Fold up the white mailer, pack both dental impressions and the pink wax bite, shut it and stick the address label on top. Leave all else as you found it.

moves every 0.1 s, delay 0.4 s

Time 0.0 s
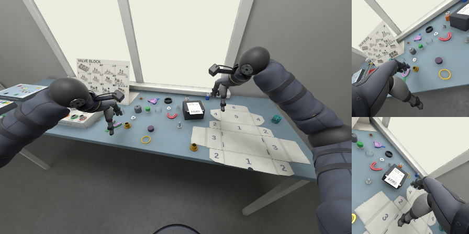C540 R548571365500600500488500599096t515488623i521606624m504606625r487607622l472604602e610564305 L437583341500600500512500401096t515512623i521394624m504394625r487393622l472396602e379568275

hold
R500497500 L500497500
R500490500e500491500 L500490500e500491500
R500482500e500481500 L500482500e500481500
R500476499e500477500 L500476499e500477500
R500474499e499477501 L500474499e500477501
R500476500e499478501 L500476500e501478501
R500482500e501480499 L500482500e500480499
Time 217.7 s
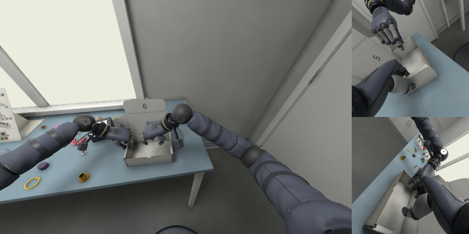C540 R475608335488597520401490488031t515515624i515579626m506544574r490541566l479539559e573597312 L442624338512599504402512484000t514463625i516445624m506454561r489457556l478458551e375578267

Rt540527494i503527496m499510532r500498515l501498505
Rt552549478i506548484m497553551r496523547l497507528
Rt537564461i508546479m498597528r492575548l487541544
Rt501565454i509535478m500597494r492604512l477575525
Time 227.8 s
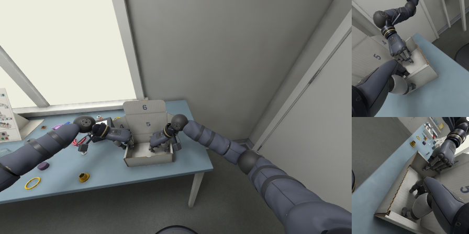C539 R479632341500600509400500490030t515515624i515576625m506544574r490540566l479539559e571602310 L442625339513599505402514484000t514464626i517445624m506454561r489457556l478458551e375579267

Rt499500500i500506501 L499509501498500500500t500502499i499496500
Ri500507501 L499506501t500503499i499495500
L499504501t501512498i499487501m500501505r500502504l500501504
R501516502499500497500 L499501501499500501500t501518498i499479501m500501509r500501504l500501503e499495501
Ri499508501 L499499501t501515499m500502514r500502507l501502506
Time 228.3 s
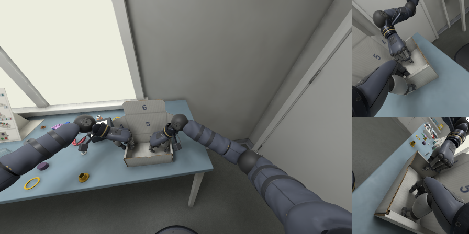C540 R479632341499600508400500490030t516515624i515577625m506544574r490540566l479539559e571602309 L442625338513599504402513483004t514468626i517444624m506454560r489457556l478458551e375579267

Rt498500500i499509501 L500499502499500501500t501508500i500491500m500503513l500501503
L500500502498500502500m500500512r500500503l500500503
Ri499510501 L500502503498500503500m500499510r500500502l500500502
L500502503499500503500t500499500m500497509r500500502
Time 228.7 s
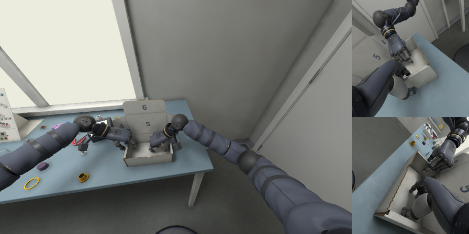C540 R479632341499600508400500490030t516515624i516576625m506544574r490540566l479539559e571602309 L442624338512599503402512483026t514481624i515426625m506455566r490458559l478459554e375577267

Ri499511501 L500501502499500503500
L500498502499500504500m499498506r500500502l501500501
Rt498501500i500512500 L500487502499500504500m499499505
Ri499513500 L498476502499500505500m499500499
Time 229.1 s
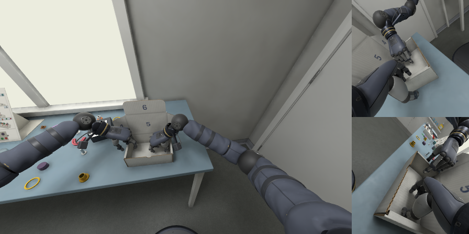C540 R479632341499600508400500490030t516514624i515576625m506544574r490540566l479539559e571602309 L442622338509600502402510483032t515486624i515421625m507457575r490459564l478460557e375577268

Rt497501500 L492472500502500506500m500501497
L484477497506500507500m500501496
Rt497500500i499513500 L474485494508500504500
L468491493508500499500m500501498
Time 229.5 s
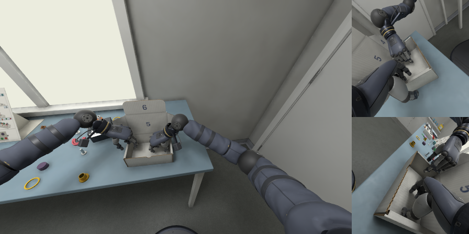C540 R479632341499600508400500490030t516515624i515576625m506544574r490540566l479539559e571602309 L442620337504600501402504483032t515485624i515421625m506455583r490459566l478460559e376575269

Rt497499500i499513501 L464494495505499491500m500501498
L463494499502498484500m500501498
Ri499514501 L463495504501498482500m500499497
L466495511500499482500e497501490
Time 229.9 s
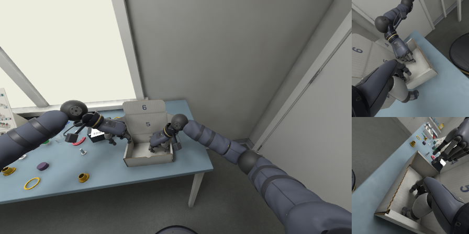C540 R479632341500600508400500490030t515516624i515578625m506544574r490540566l479539559e571602309 L436609336496600509402497482031t515485624i515421625m506456579r490459566l479460559e372569265

L473496523498500483500e504504511
Ri499515500 L480496536497501484500
Rt500499500 L488497545496502486500
Ri499516500 L496497546496502489500
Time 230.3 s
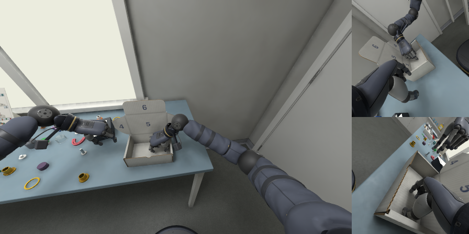C540 R479632341499600508400500490030t514515624i515577625m506544574r490540566l479539559e571602309 L421606334514598515403516481031t515485624i515421625m506457576r490459566l479460559e367568252

Rt500499501 L512499530497502493500
L525502508
Ri498517500 L523506483
Rt500498500 L514507467
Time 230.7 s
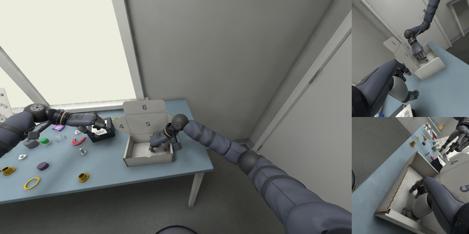C540 R479632341499600508400500490030t514515624i515577625m506544574r490540566l479539559e571602309 L413602348539592511410540481031t515485624i515421625m506456575r490459566l479460559e374573267

R500516501499500497500 L516507464e482496464
Ri499512500 L525505471e488495474
Rt501505500i500499500r500500499 L533499489i500499501e497498493
Rt502516497i502483498m500500497r500500497l500500498 L532493504
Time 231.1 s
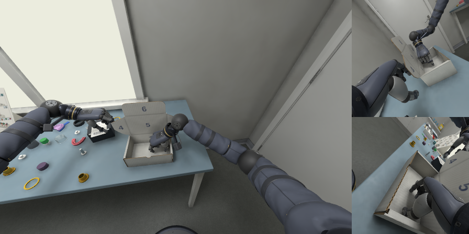C540 R479632341499600508401500490032t514516625i515581626m506544574r490540566l479539559e571602309 L422602348542590509412543482031t515485624i515422625m506456575r490459566l479460559e372575263

Rt503527494i504471495 L511495510i500497501
Rt503533492i504465493m500500497r500500497l501500497 L485501509500500499500
Rt502518495i504470494m501500497r500500497 L472504507i500498500
Rt498477505i499509502m500500502r500500502l500500502 L473504505
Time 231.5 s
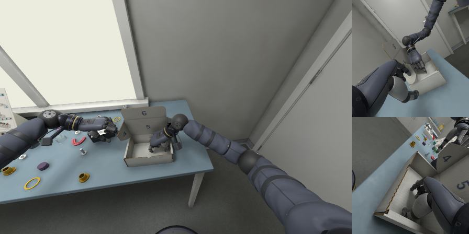C540 R479633341499600508401500490035t514514624i514586626m506544574r490540566l479539559e571602309 L431603338542590509412543481031t515485624i515423625m506456575r490459566l479460559e370574257

R506511501i498525506m500499503r500501503l500500502 L484502504i500501499
Rt498469506i497531506
Rt499471503i497531503m500500502r500500501l500500501 L499502502
Rt500474502i497531502m500501501r500500501
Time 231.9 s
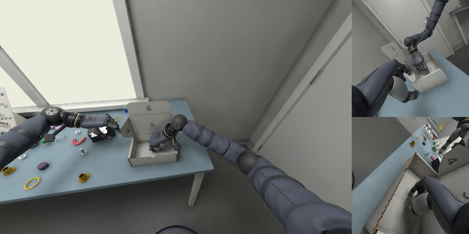C540 R479634341499600507401500490000t517543618i518556619m506544570r490540562l479539556e571603308 L428602341543590509412544481032t515485624i515420626m506456575r490459566l479460559e372574259

Rt500479501i497530501 L498502502
R500515500i497530500
Rt500504500i498525499
Rt500511500i500516498 L497502502
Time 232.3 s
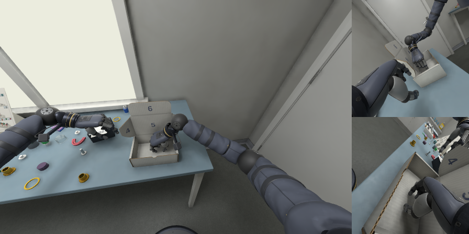C540 R479633341500600508401501490018t515522623i516567624m506543574r490540565l479539559e571602309 L425602341543590509412544482031t515485624i515421625m506456575r490459566l479460559e371574259

Rt501515500i501503499
Rt502517500i502496501
Rt502519500i502491502
Rt503521499i503487502
